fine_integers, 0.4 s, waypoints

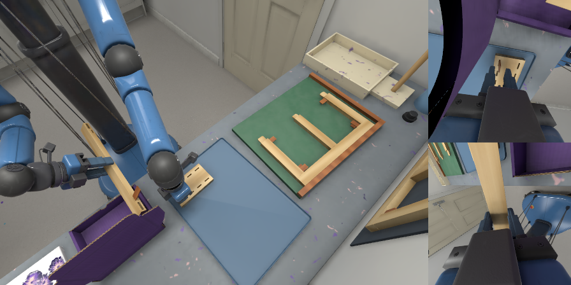R 447 -80 149, 0 71 -70, 0 -70 -71, 36. L 654 48 84, -1 0 -100, -100 -3 1, 22. Base. Camera 903 15 776, -40 30 -86, 65 76 -4
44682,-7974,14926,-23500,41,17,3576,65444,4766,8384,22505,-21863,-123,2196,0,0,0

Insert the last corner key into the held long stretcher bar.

44642,-7982,14973,-23492,38,13,2567,65525,4776,5269,22608,-21899,48,2196,0,11,2
